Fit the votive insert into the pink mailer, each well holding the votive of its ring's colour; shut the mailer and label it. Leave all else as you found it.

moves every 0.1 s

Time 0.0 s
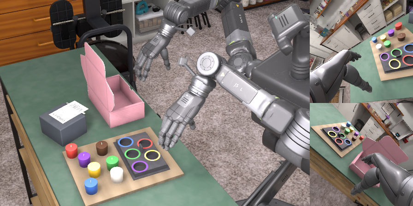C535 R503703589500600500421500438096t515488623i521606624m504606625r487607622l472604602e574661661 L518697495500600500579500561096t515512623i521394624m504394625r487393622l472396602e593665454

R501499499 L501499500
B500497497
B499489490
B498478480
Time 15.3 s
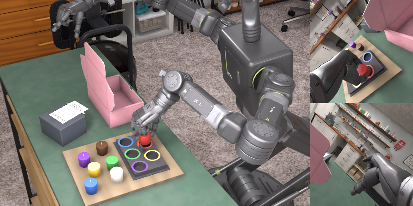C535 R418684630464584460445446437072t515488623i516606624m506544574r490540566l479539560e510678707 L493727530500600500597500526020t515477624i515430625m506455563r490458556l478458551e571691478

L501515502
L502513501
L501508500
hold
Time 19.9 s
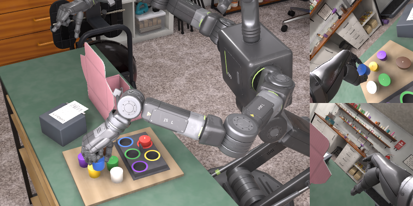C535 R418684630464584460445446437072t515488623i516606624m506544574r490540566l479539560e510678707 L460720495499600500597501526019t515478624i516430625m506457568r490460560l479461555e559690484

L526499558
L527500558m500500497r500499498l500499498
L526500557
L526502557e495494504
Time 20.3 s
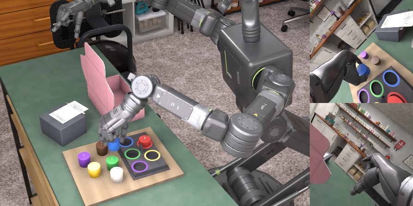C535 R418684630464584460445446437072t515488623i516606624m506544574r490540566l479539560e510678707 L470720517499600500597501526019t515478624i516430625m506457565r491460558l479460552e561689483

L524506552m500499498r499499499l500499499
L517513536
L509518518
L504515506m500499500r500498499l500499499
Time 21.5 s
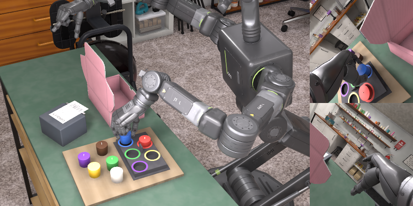C535 R418684631464584460445446437072t515488623i516606624m506544574r490540566l479539560e510678707 L477729532500600501597500526020t515478624i516430625m506455563r490457556l478458551e559691484

L501510499
hold
hold
hold
L501500500t501491498i501509498
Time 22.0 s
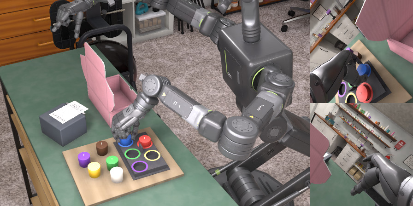C535 R418684630464584460445446437072t515488623i516606624m506544574r490540566l479539560e510678707 L477732532500600501597500526020t515478624i516430625m506455563r490457556l478458551e559693484

L501501500t500497500i500503500
Lt500501500i500499500
L501498500t500501500i500499500
L501490500t500502500i500498500
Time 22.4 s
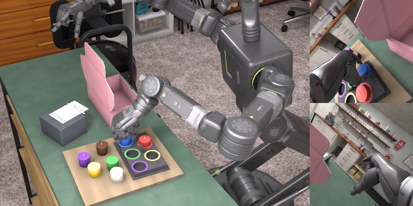C535 R418684630464584460445446437072t515488623i516606624m506544574r490540566l479539560e510678707 L477732532500600501597500526023t515480624i515429626m506455563r490457556l478458551e559693484

L500481499t500502500i500498500
L491475493500503500500t500504500i500496500
L480475485500506500500t500503500m500500501r500500501l500500501
L469483477500510500500i500497500m500501505r500500503l500502504e492495506
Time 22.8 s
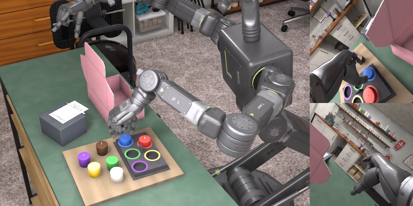C535 R418684631464584460445446437072t515488623i516606624m506544574r490540566l479539560e510678707 L474724529500600500597500523028t515483624i515425626m506455563r490457556l478458551e558690485

L462492472500512500500m500500506r500501503l501503504e490500507
L458498469500514501500m500500506r500502506l500501504e485503510
L457500469500514501500m500500506r500501504l500500502e480505514
L459500469500514501500m500501505r500500504l500500502
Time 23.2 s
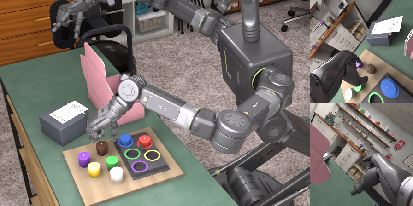C535 R418684630464584460445446437072t515488623i516606624m506544574r490540566l479539560e510678707 L458723518501600501600499505029t515484624i515424626m506455571r490459562l478460555e553691489

L462501472500512501500r500500502
L473504480499509501500r500500502l501500502
L484508488499505501500r500500502
L495507495r500500502l500500502
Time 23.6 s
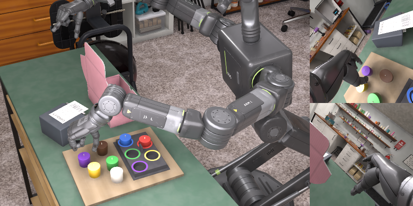C535 R418684631464584460445446437072t515488623i516606624m506544574r490540566l479539560e510678707 L446724510501600500600499493029t515484624i515424626m506456574r490459564l479460558e546692495

Lr500501501l500500502
L501499500r500501501
L501499500500500500500
hold
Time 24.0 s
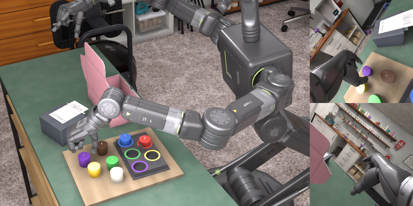C535 R418684631464584460445446437072t515488623i516606624m506544574r490540566l479539560e510678707 L445725510500600500600500492029t515484624i515424626m506456574r490460566l478460559e545693495

hold
L501507500
L501514501t500497500i500503500
L502519501t500495500i500505500
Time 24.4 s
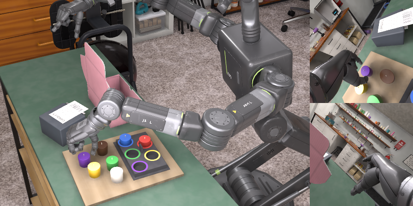C535 R418684631464584460445446437072t515488623i516606624m506544574r490540566l479539560e510678707 L445728510500600500600500492028t515483624i515424626m506456574r490460566l478460559e545694495

L501517500t500495500i500505500
L501511500t500495500i500505500
Lt500496500i500505500
Lt500499500i500503500
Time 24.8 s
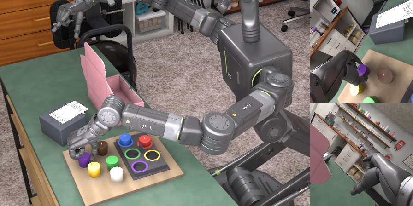C535 R418684630464584460445446437072t515488623i516606624m506544574r490540566l479539560e510678707 L445733510500600500600500492021t515479625i515429626m506456574r490460566l478460559e546697495

L502497500t500495499i500506499m500500499r500500499l501500499
L502487500t501490498i501511497m500500497r500500497l501500497
L504475499t501489498i501512497
L515465497t501487497i502513497m500500497r500500497e508483494
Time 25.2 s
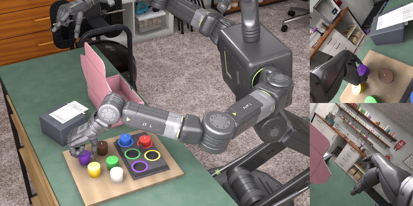C535 R418684630464584460445446437072t515488623i516606624m506544574r490540566l479539560e510678707 L446729510500600500600500492020t515478624i515430625m506456571r490460564l479460557e546695495

L530465495m500500497r500500497l500500498e521484483
L547474491m500500497l500500498e536491471
L558488490i501512497m500500497r500500497l500500498e547500466
L563498488m500500497r500500497l500499498e551505467
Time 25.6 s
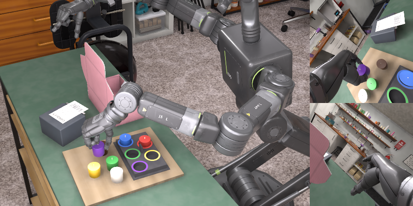C535 R418684631464584460445446437072t515488623i516606624m506544574r490540566l479539560e510679707 L461720507500600500600500492020t515478624i516430625m506456568r490460561l479460555e558691485

L564499489e554504471
L563503489t501488498m500500497r500499497l500499498
L558506491501501499500
L541514493
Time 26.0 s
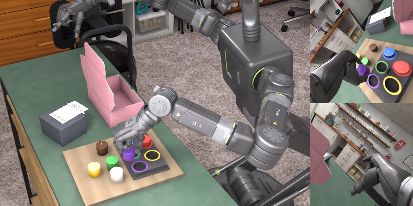C535 R418684630464584460445446437072t515488623i516606624m506544574r490540566l479539560e510678707 L484721503500600500600500492020t515478624i515431625m506456564r490459557l478459552e579694475

R501499500 L522519497m500499498r499499499l500499499
L507515500
hold
L501500500r500498499l500500499
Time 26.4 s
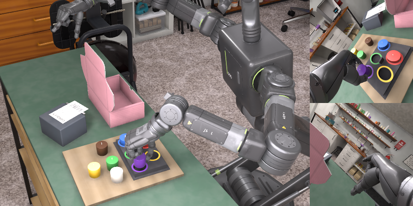C535 R418684630464584460445446437072t515488623i516606624m506544574r490540566l479539560e510678707 L489726502500600501600500492020t515478624i515431625m506455562r490459557l478458551e585696473

hold
hold
L501504501
L501510502
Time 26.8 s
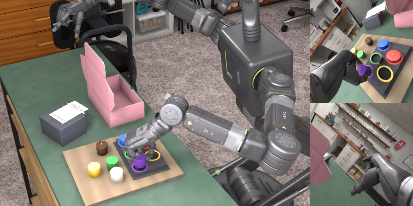C535 R418684630464584460445446437072t515488623i516606624m506544574r490540566l479539560e510678707 L490727502500600501600500492020t515478624i515431625m506455562r490457556l478458551e585696473

L501514502
L501512501
L501507500
hold
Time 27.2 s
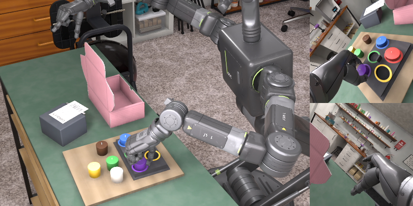C535 R418684630464584460445446437072t515488623i516606624m506544574r490540566l479539560e510678707 L490732503501600501600500492020t515478624i515431625m506455562r490457556l478458551e586698473

hold
hold
L501500500t500493499i501506499
L501501500t500499500i500501500
Lt500501500i500499500
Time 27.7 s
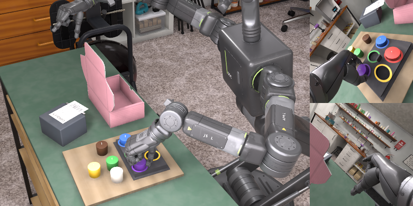C535 R418684630464584460445446437072t515488623i516606624m506544574r490540566l479539560e510678707 L490732503500600501600500492022t515479625i515430626m506455562r490457556l478458551e586698473

L501498501t500502500i500498500
L501488501t500502500i500498500
L498478501t500503500i500498500
L483473498t500504500i500496500m500501504r500502504l500501503
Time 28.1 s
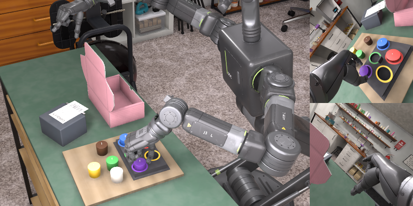C535 R418684630464584460445446437072t515488623i516606624m506544574r490540566l479539560e510678707 L489727503500600500600500492026t515482625i515427626m506455562r490457556l478458551e585697473

L466477496t500502500i500496500m500501506e466489510
L451486494m500500507r500502507l501502506e456490515
L443493493499500501500m500500506l501501504
L442498493m500500506l500500503
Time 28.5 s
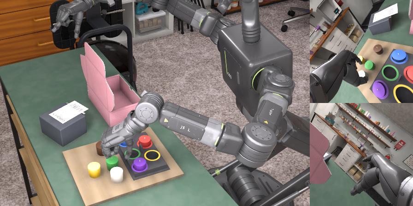C535 R418684630464584460445446437072t515488623i516606624m506544574r490540566l479539560e510678707 L470723500500600500600500491029t515483624i515424626m506456571r490459563l478460557e570694478

L445500494r500500502l500500502
L459504495r500500502
L474508497r500500502
L489507498l501500501
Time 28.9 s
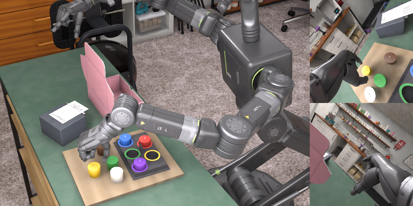C535 R418684630464584460445446437072t515488623i516606624m506544574r490540566l479539560e510678707 L455725498500600500600500491029t515483624i515423626m506456574r490459565l478460558e555694487

Lr500500501
hold
Ll500501501
hold
L501504500
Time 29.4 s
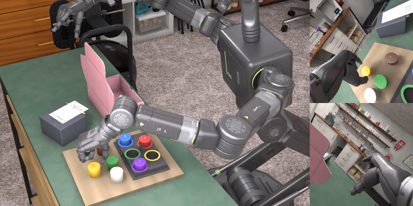C535 R418684630464584460445446437072t515488623i516606624m506544574r490540566l479539560e510678707 L455725498500600500600500492029t515483624i515423626m506456574r490459566l479461559e555694487

L500511500
L500517500t500495500i500506500
L501518500
L502514500t500495500i500506500
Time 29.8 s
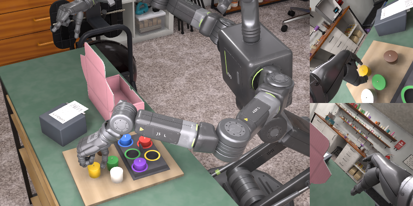C535 R418684630464584460445446437072t515488623i516606624m506544574r490540566l479539560e510678707 L454731498500600500600500492023t515480625i515428626m507456574r490459566l478461560e555697487

L501507500t500495500i500506500
Lt500498499i500503499
Lt501494499i501507499m500500499r500500499l500499499
L501495500t501490498i501510498m500500497r500500497l501500497e499494501
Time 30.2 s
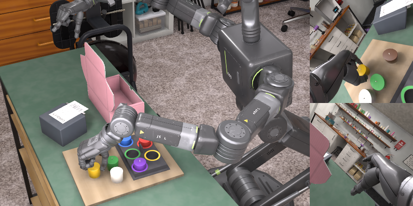C535 R418684630464584460445446437072t515488623i516606624m506544574r490540566l479539560e510678707 L454733498500600500600500492021t515479624i515430625m507456574r490459566l478461559e555698487

L501485500i501510498l501499497
L506472501500499500500t501488498i501511498m500500497r500500497
L515462505500497500500m500500497r500500497l501499497
L528466510500494500500m500500497
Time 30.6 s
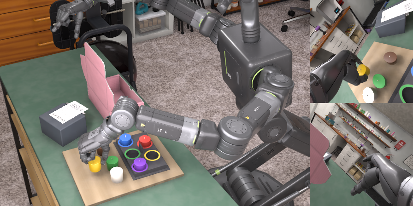C535 R418684630464584460445446437072t515488623i516606624m506544574r490540566l479539560e510678707 L456725499500600500600500493020t515478624i515430626m507456570r490459562l479460556e556693486

L541479516500491500500t500488498i501512497m500500497r500500497l500500498
L550493519500489500500m500500497r500500497l500500498
L553498520500488500500m500500497l500500498e536498482
L554499520500488500500m500500497r500499497l500499498e535496485
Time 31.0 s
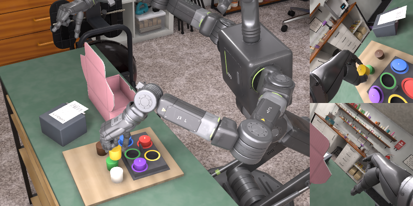C535 R418684630464584460445446437072t515488623i516606624m506544574r490540566l479539560e510678707 L473720506499600500600501507020t515478624i515431626m507456566r490460559l479460553e569692479

L554499521500488499500
L552502520500488499500t501487497m500499498l500499499
L550507519501489499500
L539512515501492499500r499499499l500499499
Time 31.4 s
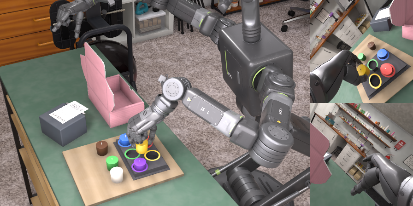C535 R418684630464584460445446437072t515488623i516606624m506544574r490540566l479539560e510678707 L493721513499600499598501522020t515478624i515431626m507455563r490459557l478459552e581691475

L523517509500495499500
L509516504
L503509501
hold
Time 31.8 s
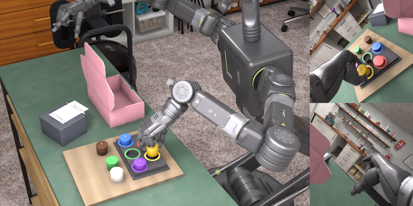C535 R418684630464584460445446437072t515488623i516606624m506544574r490540566l479539560e510678707 L499726515500600499596500527020t515478624i515431626m507455563r490458556l478458551e584693474

L501499500
hold
hold
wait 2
L500499500
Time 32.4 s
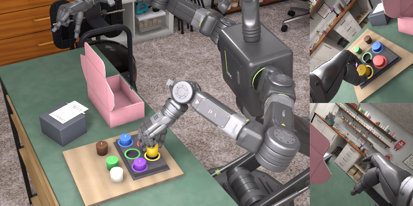C535 R418684630464584460445446437072t515488623i516606624m506544574r490540566l479539560e510678707 L499726515500600500596500526020t515478624i515431626m507455563r490458556l478458551e584693474

hold
hold
hold
L501504501
L502510502
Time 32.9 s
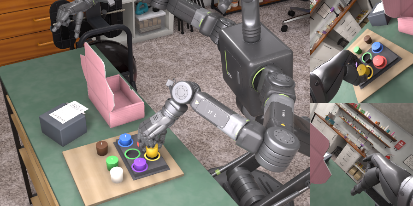C535 R418684630464584460445446437072t515488623i516606624m506544574r490540566l479539560e510678707 L499728516500600500596500526020t515478624i515431626m507455563r490458556l478458551e584694474

L502513502
L501512501
L501507500
hold
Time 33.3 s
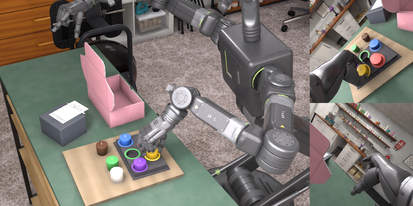C535 R418684630464584460445446437072t515488623i516606624m506544574r490540566l479539560e510678707 L499732516500600500596500526020t515478624i515431626m507455563r490458556l478458551e584695473

hold
Lt500488498r500499500
hold
Lt500494499i501506499
L501500500t501500500i500499500r500501500
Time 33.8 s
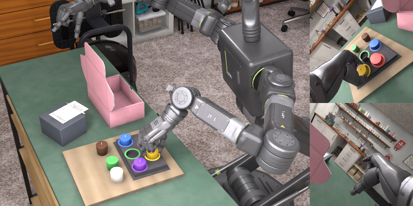C535 R418684630464584460445446437072t515488623i516606624m506544574r490540566l479539560e510678707 L499732516500600500596500526021t514478624i515431626m507455563r490457556l478458551e585695473

L501501500t501501500
Lt500501500i500499500
L501495501t500502500i500498500
L501485500t500503500i500497500
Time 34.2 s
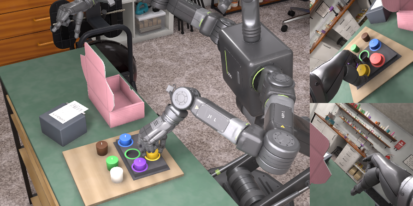C535 R418684630464584460445446437072t515488623i516606624m506544574r490540566l479539560e510678707 L499732516500600500596500526024t515480624i515428626m507455563r490458556l478458551e585696473

L497477502500498501500t500495499i501506499m500501511r500501510l501503508e494488502
L491474505500493503500t501489498i502511498m500501508r500501508l501503507e485487505
L485479508499489504500t500497500i500503500m499501509r500501508l501502507
L480488510499486505500t500497501i500503501l500500503
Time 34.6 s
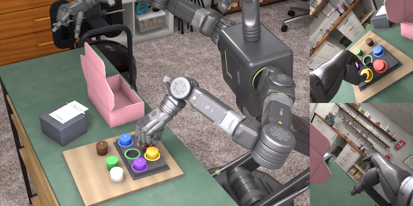C535 R418684630464584460445446437072t515488623i516606624m506544574r490540566l479539560e510678707 L496724517497600499594503534013t515474623i516435625m507456572r490460564l479461558e580691475

L481498510498487505500i499501501
L487505508499490504500t500497500
L494506504499494502500i500504499
Lt500493498i501507498m500500499r500500499l500500499
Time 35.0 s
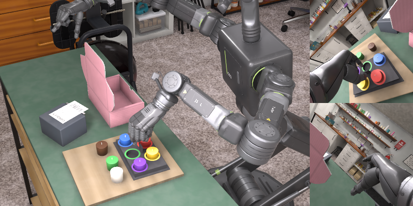C535 R418684630464584460445446437072t515488623i516606624m506544574r490540566l479539560e510678707 L490724520493600497588508546012t515473624i515436625m506457574r490460566l479461560e572691478

L500500500t500499500i500501500m500499500r500499500l501500500
Lt500496499i500503499m500500499r500500499l500500499
Lt501494499i501506499m500500497r500500497l500500498
L501500500t500500501i500500501m500500501r500500501l500500501
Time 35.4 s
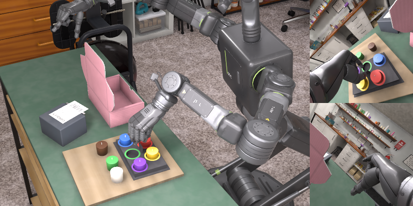C535 R418684630464584460445446437072t515488623i516606624m506544574r490540566l479539560e510678707 L490725520493600497588508547004t515468623i516441624m506457573r490460565l479461558e571691478

L502506499t500501501i500498501r500500501l500500501
L502512499t500496499i500503499m500500501r500500501l501500500
L502516499t499500500i499498500m500500501r500500501l500500501
L501515499t500499501i500501501
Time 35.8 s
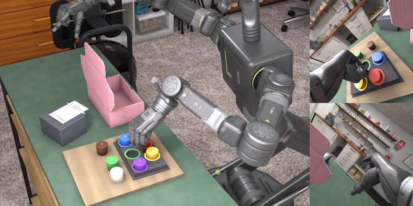C535 R418684630464584460445446437072t515488623i516606624m506544574r490540566l479539560e510678707 L490729520493600497588508547001t515466623i516442624m506457574r490460566l479461559e572693478

L501510499t500499501i500501501l500500501
L501505500t500496500i500504500
Lt500495500i501506500
Lt500499500
